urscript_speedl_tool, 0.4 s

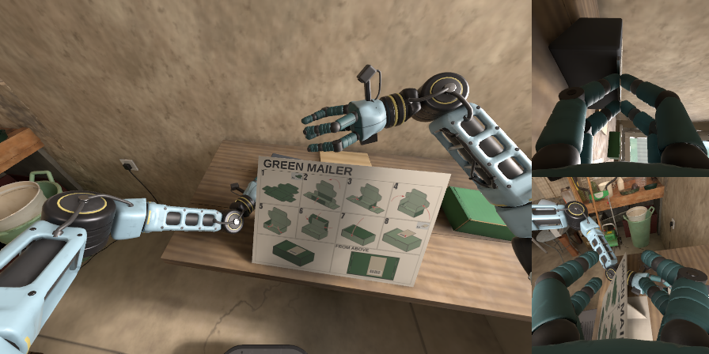R 94 226 353, -94 34 3, 10 21 97, 46, tips 19 -31 131, 19 31 131, -19 31 131, -19 -31 131. L 27 484 475, 60 4 80, 2 -100 3, 0, tips 19 5 130, 19 -6 130, -19 -6 130, -19 6 130. Base. Head 0 45. Camera 561, 0 71 70, 100 0 0

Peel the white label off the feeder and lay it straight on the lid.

speedl(in_tool([0.000, 0.000, 0.000, 0.00, 0.00, 0.00]), a=5) # right
rq_move(148) # right
set_thumb([0.000, 0.000, 0.000]) # right
set_index([0.000, 0.000, 0.000]) # right
set_middle([0.000, 0.000, 0.000]) # right
set_ring([0.000, 0.000, 0.000]) # right
speedl(in_tool([0.000, 0.067, -0.003, 0.00, 0.00, 0.00]), a=5) # left
rq_move(255) # left
set_thumb([0.000, 0.000, 0.000]) # left
set_index([0.000, 0.000, 0.000]) # left
set_middle([0.000, 0.000, 0.000]) # left
set_ring([0.000, 0.000, 0.000]) # left
set_base([0.000, 0.000, 0.000])
set_head([0.00, 0.00])
